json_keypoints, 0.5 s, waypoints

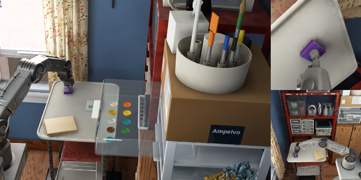R 716 -229 767, 29 -10 -95, 87 -39 30, 0. Base. Camera -1229 -509 2063, 83 -4 -55, -1 -100 6
{"arm": {"points": [681.6, -216.8, 881.1, 707.5, -224.8, 763.8, 724.9, -232.6, 769.9]}, "base": [0.0, 0.0, 0.000]}

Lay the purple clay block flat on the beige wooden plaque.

{"arm": {"points": [676.6, -216.3, 906.7, 703.2, -224.6, 789.5, 720.5, -232.4, 795.7]}, "base": [0.5, 0.0, 0.000]}
